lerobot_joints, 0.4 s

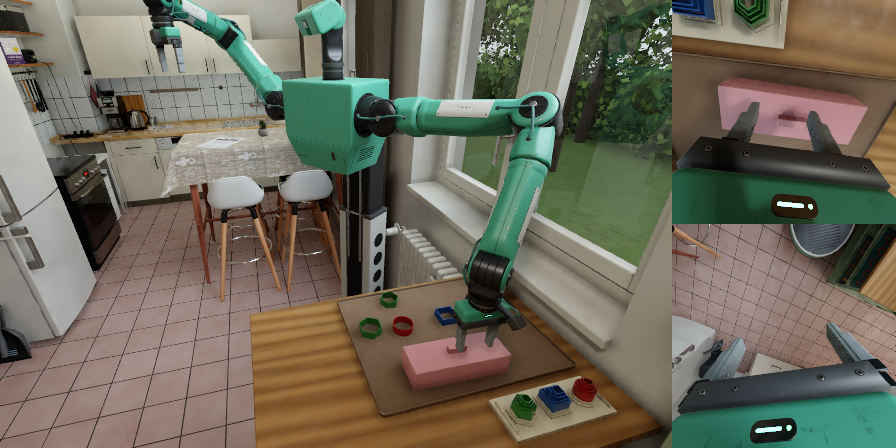R joints 5 128 23 103 -45 104 -154, 397 -419 709, 0 0 -100, 0 100 0, 110. L joints 8 97 -55 94 -84 44 49, 333 684 124, -1 0 -100, 79 -62 -1, 64. Torso joints 853. Base. Camera 996 850 757, -66 -60 -45, -66 75 -2
{"right_j1.pos": 4.9, "right_j2.pos": 127.8, "right_j3.pos": 23.4, "right_j4.pos": 103.3, "right_j5.pos": -45.1, "right_j6.pos": 103.9, "right_j7.pos": -154.5, "right_grip.pos": 100, "left_j1.pos": 8.4, "left_j2.pos": 97.3, "left_j3.pos": -54.7, "left_j4.pos": 93.8, "left_j5.pos": -83.6, "left_j6.pos": 44.0, "left_j7.pos": 48.7, "left_grip.pos": 59, "t1.pos": 852.8, "forward.pos": 0.0, "left.pos": 0.0, "turn_left.pos": 0.0}

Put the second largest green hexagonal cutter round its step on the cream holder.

{"right_j1.pos": 4.9, "right_j2.pos": 127.8, "right_j3.pos": 23.4, "right_j4.pos": 103.3, "right_j5.pos": -45.1, "right_j6.pos": 103.9, "right_j7.pos": -154.4, "right_grip.pos": 100, "left_j1.pos": 7.3, "left_j2.pos": 96.9, "left_j3.pos": -52.5, "left_j4.pos": 108.8, "left_j5.pos": -99.0, "left_j6.pos": 45.4, "left_j7.pos": 61.1, "left_grip.pos": 59, "t1.pos": 852.7, "forward.pos": 0.0, "left.pos": 0.1, "turn_left.pos": 0.0}
